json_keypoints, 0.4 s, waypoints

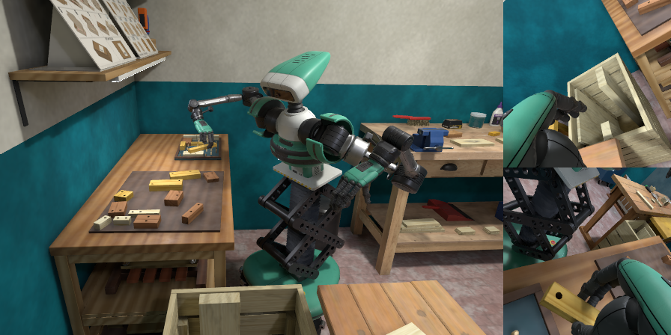R 259 -470 94, -1 0 -100, -11 99 0, 22, tips 15 27 124, 24 63 126, 6 64 125, -10 42 56, -22 42 51. L 294 494 200, 1 -1 -100, -95 31 -2, 96, tips 15 12 123, 21 -106 124, 4 -106 125, -13 -107 122, -28 -104 102. Base. Camera 1024 1011 649, -54 -75 -38, -82 57 3
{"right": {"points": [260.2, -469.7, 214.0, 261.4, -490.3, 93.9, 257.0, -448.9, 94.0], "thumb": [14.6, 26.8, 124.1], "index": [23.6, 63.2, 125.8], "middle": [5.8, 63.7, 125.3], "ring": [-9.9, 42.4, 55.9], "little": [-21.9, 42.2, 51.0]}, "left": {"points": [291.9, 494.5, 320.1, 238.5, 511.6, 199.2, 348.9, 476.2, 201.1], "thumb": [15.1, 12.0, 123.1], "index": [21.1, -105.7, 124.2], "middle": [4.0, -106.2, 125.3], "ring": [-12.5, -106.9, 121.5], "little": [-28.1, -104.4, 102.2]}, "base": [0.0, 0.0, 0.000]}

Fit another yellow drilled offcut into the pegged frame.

{"right": {"points": [185.7, -599.5, 206.2, 180.8, -612.2, 86.2, 187.5, -585.9, 86.2], "thumb": [16.2, 44.1, 119.2], "index": [22.1, 52.8, 122.7], "middle": [5.5, 55.4, 122.2], "ring": [-10.0, 42.6, 55.8], "little": [-21.4, 41.8, 51.2]}, "left": {"points": [292.3, 494.5, 320.0, 238.8, 511.7, 199.2, 349.3, 476.2, 200.9]}}
